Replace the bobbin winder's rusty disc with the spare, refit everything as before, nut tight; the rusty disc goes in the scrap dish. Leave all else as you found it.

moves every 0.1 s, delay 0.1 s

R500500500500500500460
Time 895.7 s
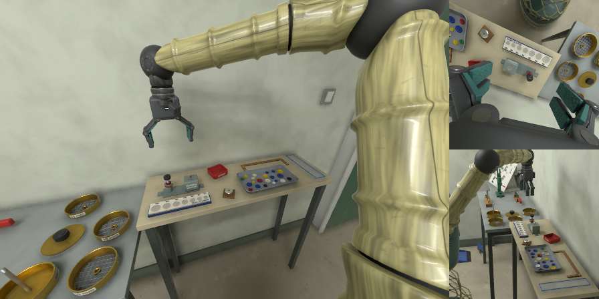C527 R456553366501600499408500460112e570480332

R497502501500505500460
R493507503500514500460
R488514505500525500460
R484520508500535500472e474490491
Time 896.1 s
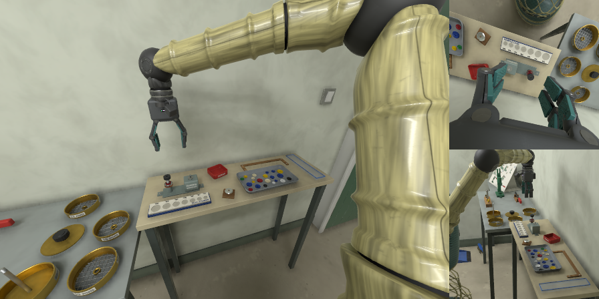C527 R454555367501600499404500473066e568479331

R481526510500541500500e467490491
R480531511500543500500e463490490
R482534509501539501500e464492490
R486534507501532501500e468496493
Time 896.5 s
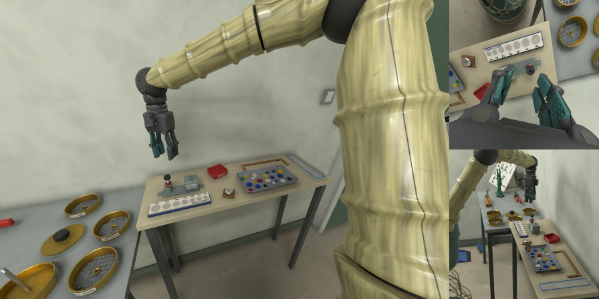C527 R446567372501600499406501533046e554474327

R491531505501522500500e476499498
R495525503500511500500e485502502
R498517501500504501500
hold
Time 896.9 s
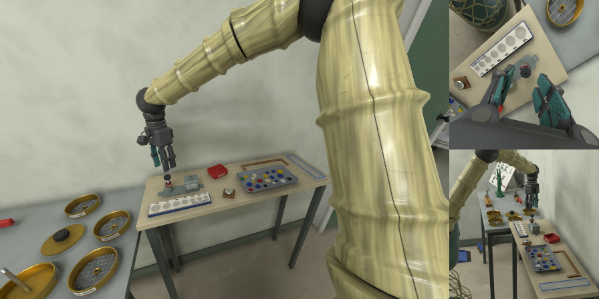C527 R443580374500600499418501558046e543474326

R500500499501500500500
hold
hold
hold
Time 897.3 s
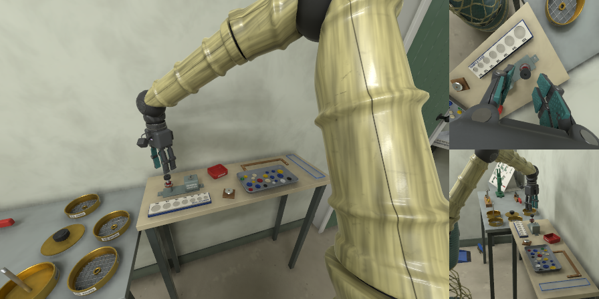C527 R442580374500600500419500558046e542474326

R500508501
R499517502
R498526503e493508511
R498530502
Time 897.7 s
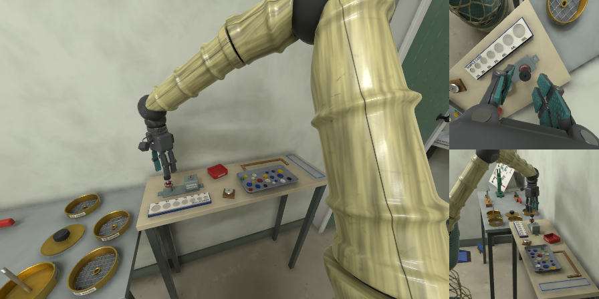C527 R442585374500600500419500558046e541475327

R499527501
R500519500
R500509499
R500503500
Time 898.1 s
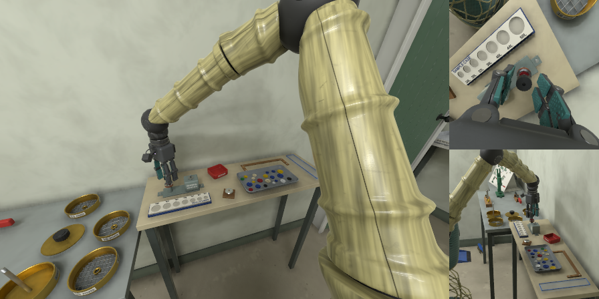C527 R442595375500600500419500558046e537478331

hold
R500500500500500500469
hold
hold
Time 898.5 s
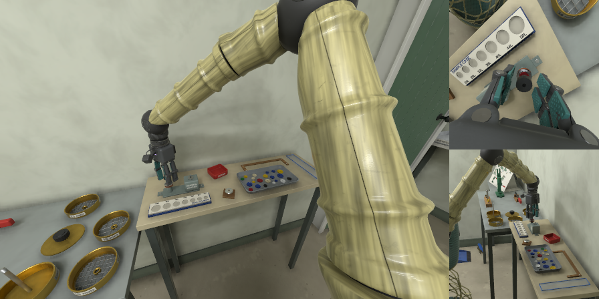C527 R442596375500600500419500558040e537478331

hold
R499499500
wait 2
R499499500500476500500e514511517
R499499500500451500500
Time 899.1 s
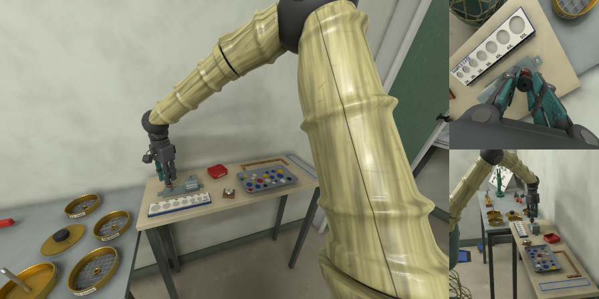C527 R442596375500600500419500558025e537478331

R500499500500442500500e528526534
R500499500500441500500
R501499500499441500500e524529530
R501499500499442500500
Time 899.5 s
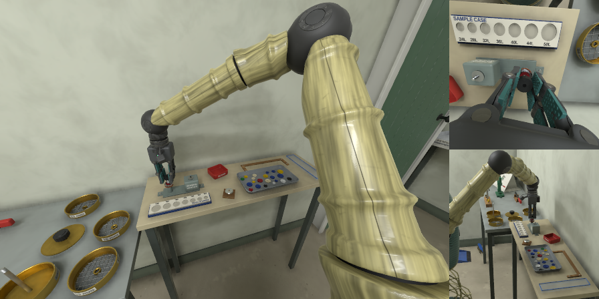C527 R442596374500600501402501482024e547488344

R501499500500443500500e519529526
R502499501500443500500
R502499501500444500500e515527522
R502499501500444500500
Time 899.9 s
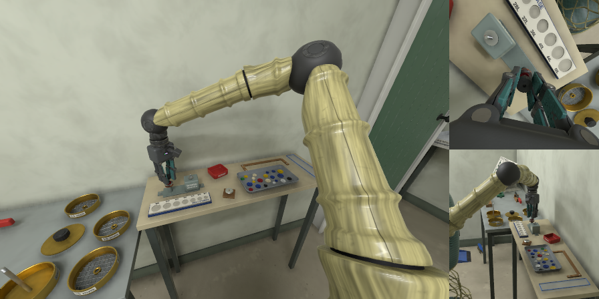C527 R441596374500600500450500413024e554499355

R503500502500444500500e512526519
R503500502500445500500e511527518
R503500502500446499500
R503500503501446499500e507523513
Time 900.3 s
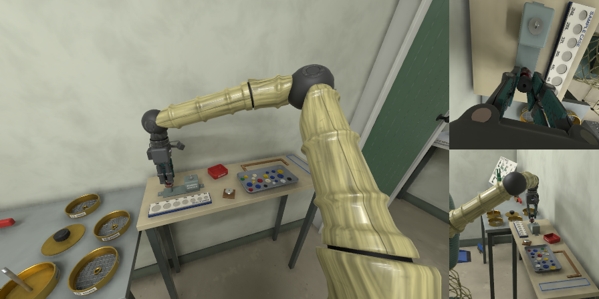C527 R442596374500600500531500405024e559511363

R503500503501446500500
R503500503501446500500e506522512
R503500503501447500500
R503500503501447500500e504519510
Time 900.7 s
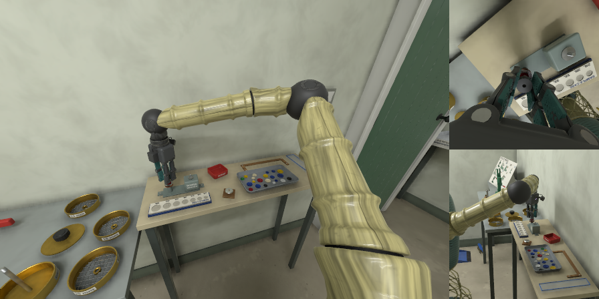C527 R442595374500600499590500457024e561520368

R502500504501447500500e504520510
R502500504501447500500e503519509
R502500504501447500500e503518508
R502500504501446500500e503518507
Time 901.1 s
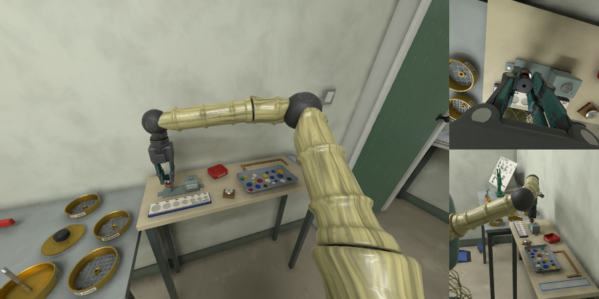C527 R442596374500600499594501534024e562528373

R502500503501448500500e502516506
R502500503501463500500
R502500503501484500500
hold
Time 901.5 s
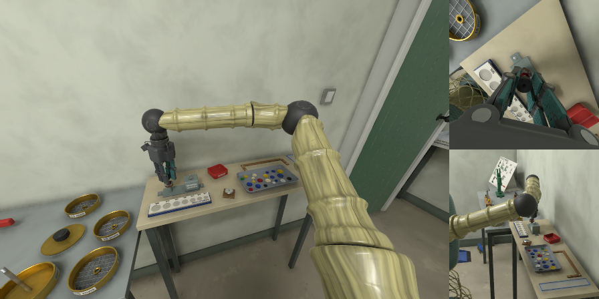C527 R442595374500600499549501587024e562534375

hold
R500500500500500500500
hold
hold
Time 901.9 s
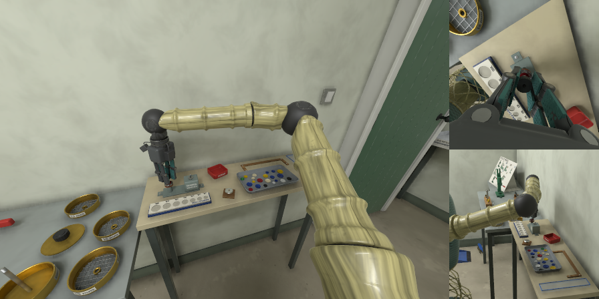C527 R442595374500600499545501589024e562534375

hold
R500500500500500500500
hold
hold
hold
R500500500500500500500
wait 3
R500500500500500500516
hold
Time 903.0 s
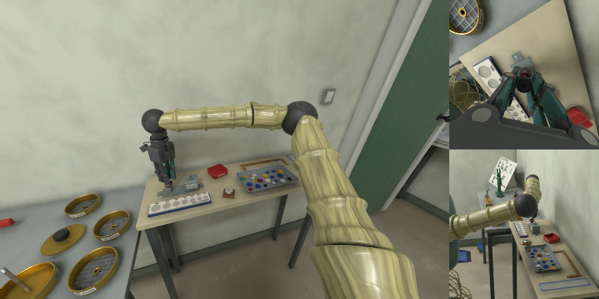C527 R442595374500600499544501590024e562534375

hold
hold
hold
R500500500501512500500
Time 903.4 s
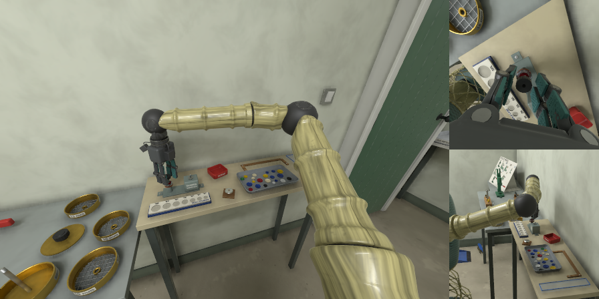C527 R442595374500600499544501590040e562534375

R501500501501529500500e500491496
R501499502500539500500
R501499502500545500500e500486494
R500499501500549500500
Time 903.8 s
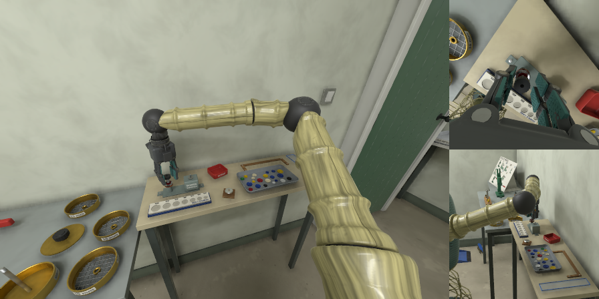C527 R442595375500600500579500562040e562531373

R500499499500551500500e499483492
R500499499500553500500
R500500500500553501500e498483491
R499500500500554501500
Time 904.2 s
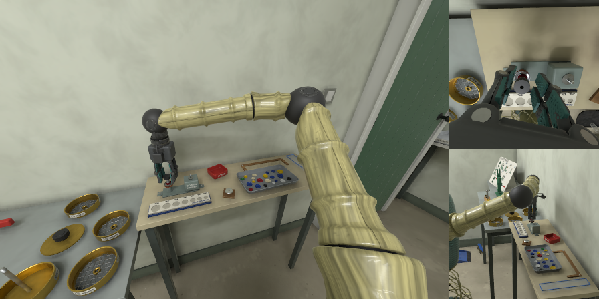C527 R442595375500600500599500489040e562523370

R500500500499554500500e496481490
R500499500500555500500e495480489
R500499500500555500500
R500499500500554500500e494478487
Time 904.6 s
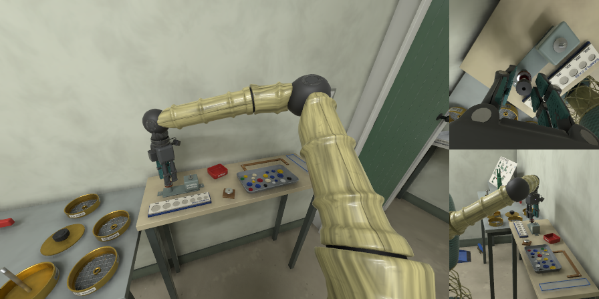C527 R442596375500600500560500420040e560515365

R499499499500553500500
R499500500500555500500e492477485
R500500500500556500500
R500500500499556501500e490476481
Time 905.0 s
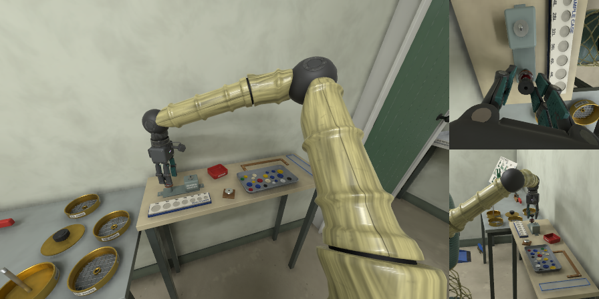C527 R442596375500600500482500402040e557505359

R500499500500557501500e489475479
R500499499500557500500
R500499499500558500500e483473475
R499499499500559500500
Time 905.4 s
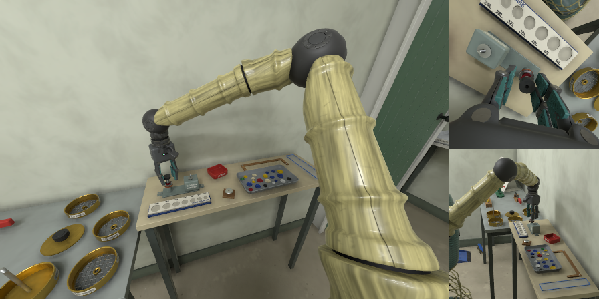C527 R442596375500600500414500449040e552494350

R500500500499560500500e478473471
R500499500499560500500e476475470
R500500500500559500500
R500500500500559500500e471477465
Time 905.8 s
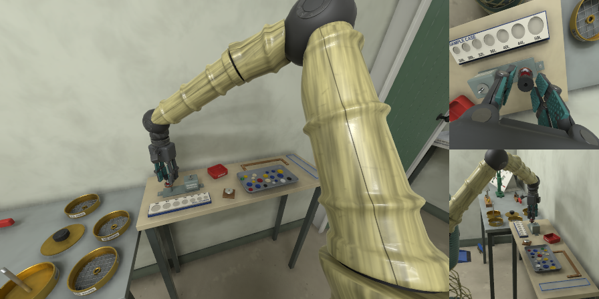C527 R442596375500600499406500535040e542482338

R499499499500560500500e470479465
R500499500500548500475
R500500500500524500500
R500500500500507500500
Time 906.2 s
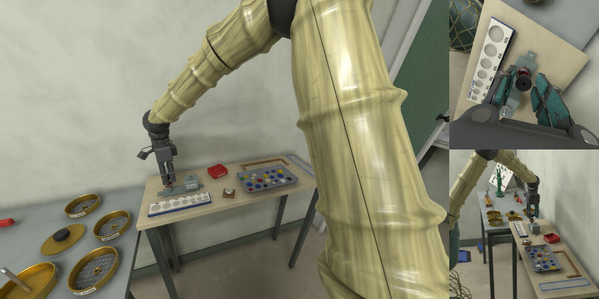C527 R442596375500600500457500590032e530474323

hold
R500500502501499500500
hold
R500500502501488500500
R500500502501465500500e522512524
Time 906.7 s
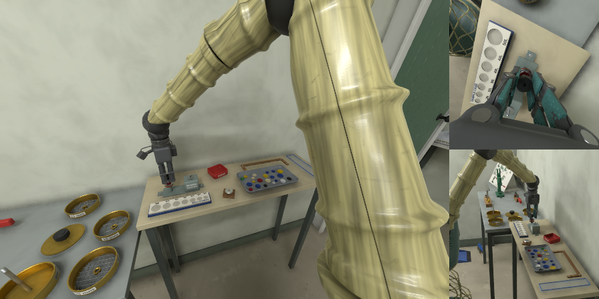C527 R442596375500600500459500591025e529473322

R500500502500446500500
R500500502500440500500e533524538
R500500501500439500500
R501500501500439500500e529527536
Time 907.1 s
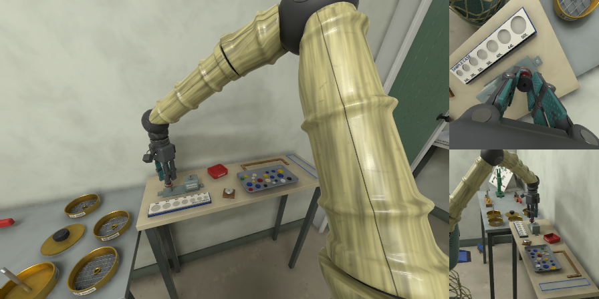C527 R442595375500600500411500546025e539479333

R501500501500439500500
R502500500500439500500e525530532
R502500500500440500500
R503500501500441500500e520530527
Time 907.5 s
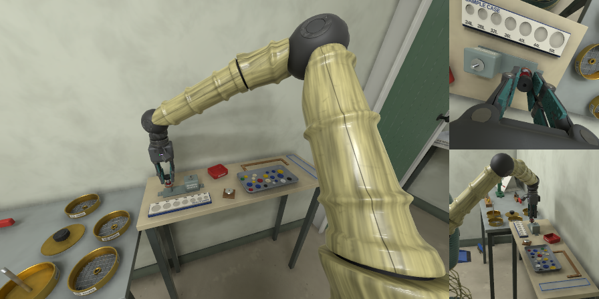C527 R442595375500600500409500459025e550491347

R503500501500441500500
R503500501500442500500e515529523
R503500502500442499500
R503500502501443499500e511527519
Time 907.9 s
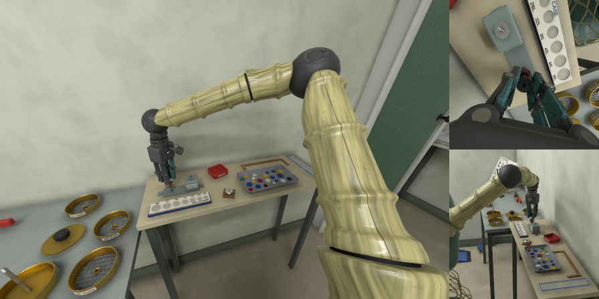C527 R441595374500600500472500404024e556502357

R503500502501445500500
R503501502500445500500e509525515
R503501503501445500500
R503501503501445500500e507524514
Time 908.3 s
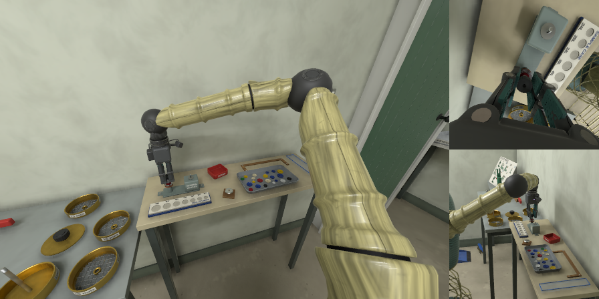C527 R441595374500600500552500414024e559513364

R503501503501445500500
R502501503501445500500e505522512
R502501503501445500500
R502501503501445500500e504522510
